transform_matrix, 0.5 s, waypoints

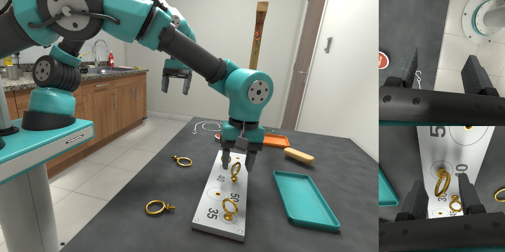R 771 1 74, -1 1 -100, -98 -21 1, 47. L 519 227 200, 0 -38 -92, -100 0 0, 67. Camera 773 -498 331, -24 91 -33, 96 28 6
right matrix: 0.212 -0.977 -0.008 0.771 -0.977 -0.212 0.006 0.001 -0.008 0.006 -1.000 0.074; gripper: 0.047
left matrix: 0.001 -1.000 0.004 0.519 -0.924 -0.003 -0.382 0.227 0.382 -0.004 -0.924 0.200; gripper: 0.067

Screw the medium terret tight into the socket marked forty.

right matrix: 0.954 -0.300 -0.004 0.771 -0.300 -0.954 0.002 0.001 -0.005 0.000 -1.000 0.074
